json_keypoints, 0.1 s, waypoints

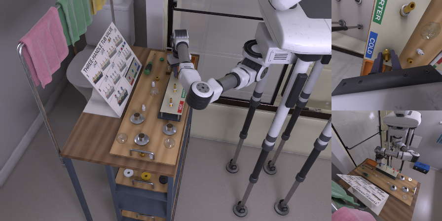R 573 -120 94, 0 0 -100, 93 37 0, 21. Camera 663 1103 1096, -2 -69 -72, -100 1 2
{"arm": {"points": [573.5, -120.5, 213.9, 554.0, -128.1, 94.0, 592.5, -112.7, 93.9]}}

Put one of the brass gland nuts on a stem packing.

{"arm": {"points": [573.4, -120.9, 213.1, 548.7, -128.7, 93.1, 597.6, -112.9, 93.0]}}
